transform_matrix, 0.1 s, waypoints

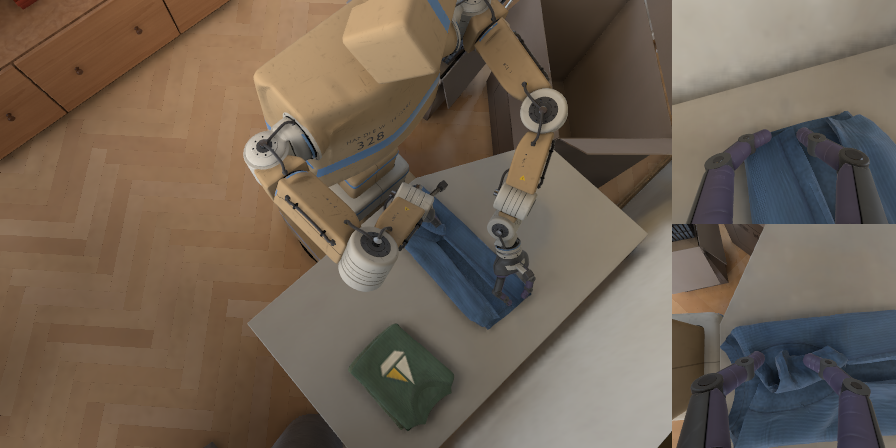R 284 8 767, 5 40 -91, 100 -10 1, 44, tips 0 -30 146, 0 30 147. L 610 18 754, 70 -22 -68, -30 -95 0, 29, tips 0 23 145, 0 -22 146. Base. Camera 419 -417 1941, -22 17 -96, 65 76 -2
right matrix: 0.086 0.995 0.045 0.284 0.910 -0.097 0.403 0.008 0.406 0.006 -0.914 0.767; gripper: 0.044; thumb: 0.000 -0.030 0.146; index: 0.000 0.030 0.147
left matrix: 0.651 -0.297 0.699 0.610 -0.204 -0.955 -0.216 0.018 0.731 -0.002 -0.682 0.754; gripper: 0.029; thumb: 0.000 0.023 0.145; index: 0.000 -0.022 0.146
base: 0.000 0.000 0.000

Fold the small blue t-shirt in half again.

right matrix: 0.086 0.995 0.045 0.283 0.910 -0.097 0.403 0.008 0.406 0.007 -0.914 0.769; index: 0.000 0.031 0.146
left matrix: 0.651 -0.297 0.699 0.610 -0.204 -0.955 -0.215 0.017 0.731 -0.003 -0.682 0.756; gripper: 0.030; index: 0.000 -0.023 0.146
base: 0.000 0.001 0.000
